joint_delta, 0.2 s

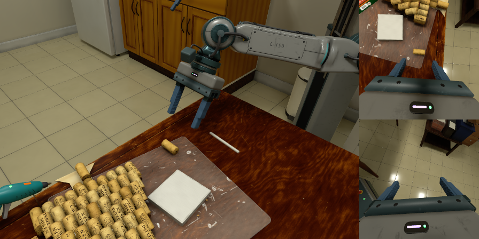R joints 5 17 105 41 -73 120, 583 -252 185, 54 41 -73, 81 -50 32, 110. L joints -3 17 103 -4 -79 -130, 501 413 85, 35 34 -87, 71 -70 1, 70. Torso joints 885. Camera 525 933 485, -2 -78 -62, -100 1 2

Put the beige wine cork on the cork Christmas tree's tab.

R499500501500500500500 L510491474484515498500
